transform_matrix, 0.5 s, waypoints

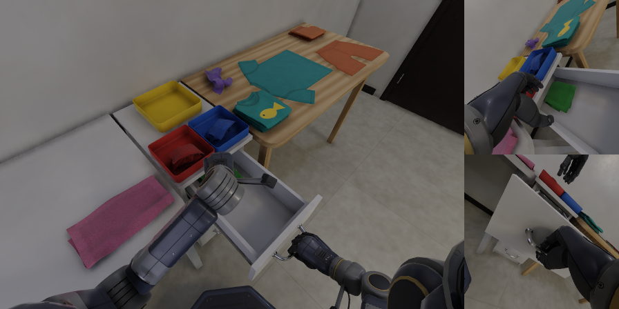R 271 -218 641, 30 23 -93, 74 56 38, 0, tips 16 46 122, 20 54 126, 3 44 122, -12 50 121, -28 61 109. L 450 -23 830, 17 0 -99, -99 2 -17, 68, tips 15 -5 124, 21 -89 125, 4 -89 125, -12 -89 122, -28 -91 109. Base. Head -6 52. Camera 108 -8 1369, 62 -6 -78, -10 -100 0
right matrix: -0.609 0.735 0.298 0.271 0.793 0.564 0.231 -0.218 0.002 0.377 -0.926 0.641; gripper: 0.000; thumb: 0.016 0.046 0.122; index: 0.020 0.054 0.126; middle: 0.003 0.044 0.122; ring: -0.012 0.050 0.121; little: -0.028 0.061 0.109
left matrix: -0.017 -0.986 0.165 0.450 -1.000 0.018 0.002 -0.023 -0.004 -0.165 -0.986 0.830; gripper: 0.068; thumb: 0.015 -0.005 0.124; index: 0.021 -0.089 0.125; middle: 0.004 -0.089 0.125; ring: -0.012 -0.089 0.122; little: -0.028 -0.091 0.109
base: 0.000 0.000 0.000
head: -0.098 0.899

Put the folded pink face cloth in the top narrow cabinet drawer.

right matrix: -0.602 0.740 0.301 0.271 0.799 0.557 0.228 -0.218 0.001 0.377 -0.926 0.643; thumb: 0.023 0.074 0.107; index: 0.020 0.033 0.116; middle: 0.005 0.038 0.119; ring: -0.011 0.047 0.119; little: -0.028 0.058 0.109
left matrix: -0.572 -0.816 0.079 0.403 -0.820 0.569 -0.054 0.149 -0.001 -0.096 -0.995 0.866; index: 0.021 -0.088 0.125; middle: 0.004 -0.088 0.125; ring: -0.013 -0.090 0.122
